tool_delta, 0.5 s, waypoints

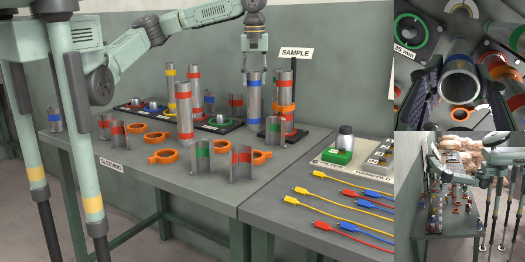R 175 250 1159, -1 100 0, 98 1 -18, 43. Base. Camera 412, -2 34 94, 100 5 0

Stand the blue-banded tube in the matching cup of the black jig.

R515473453500500500486
